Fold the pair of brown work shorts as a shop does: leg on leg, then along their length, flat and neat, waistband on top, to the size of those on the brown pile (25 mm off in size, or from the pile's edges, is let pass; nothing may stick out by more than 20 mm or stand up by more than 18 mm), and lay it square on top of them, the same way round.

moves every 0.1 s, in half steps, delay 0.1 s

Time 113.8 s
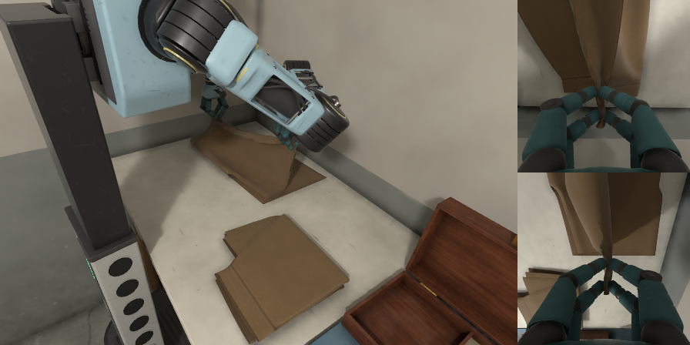C535 R527621465500600499583501556000t519497631i519513631m481512631r481496632e529565388 L458635541500600500417499444000t519500629i519484629m481489627r481505627e393583499

R546570529 L527534516
R542566526 L524534515
R540560525 L521534512
R535554522 L518532511
R530548520 L518530509
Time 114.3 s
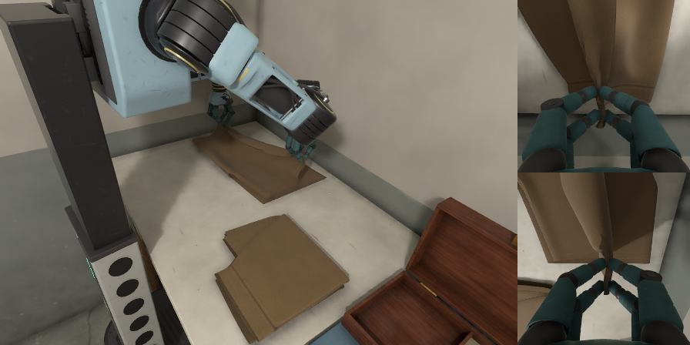C535 R537637471499600499583501556000t519497631i519513631m481512631r481496632e525566396 L464643544500600500417499444000t519500629i519484629m481489627r481505627e401582500

R527542516 L515526508
R522536514 L513524506
R518530511 L508520506
R515524508 L507516502
R509514503 L504510501
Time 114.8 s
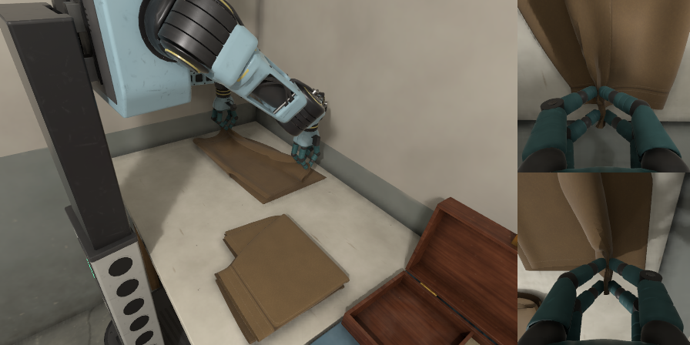C535 R543646475500600499583501556000t519497631i519513631m481512631r481496632e519565407 L468649547500600500417500444000t519500629i519484629m481489627r481505627e407581501

hold
R499500498
hold
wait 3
Re501504502 Le503504501
R499496496e505512496 L499496498e501512502
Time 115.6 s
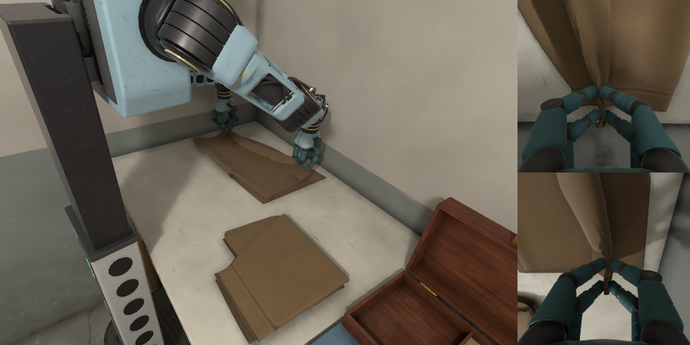C535 R543647476500600500583500556000t519497631i519513631m481512631r481496632e519565408 L468650547500600500417500444000t519500629i519484629m481489627r481505627e407581501

Re508518493 Le497520505
Re511524490 Le496526506
Re513528489 Le496532506
Re515534489 Le496538506
Re515536489 Le496542508
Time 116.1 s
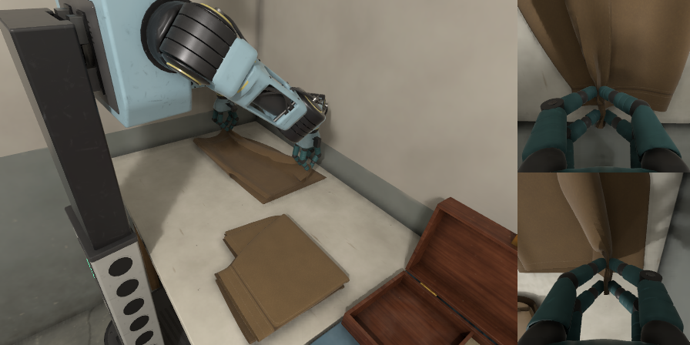C535 R543647476500600500583500556000t519497631i519513631m481512631r481496632e521570405 L468650547500600500417500444000t519500629i519484629m481489627r481505627e406586502

Re516538490 Le496544508
Re515538493 Le499544509
Re515536493 Le501544508
R499498498e513536496 Le501544510
Re511536496 Le501544510
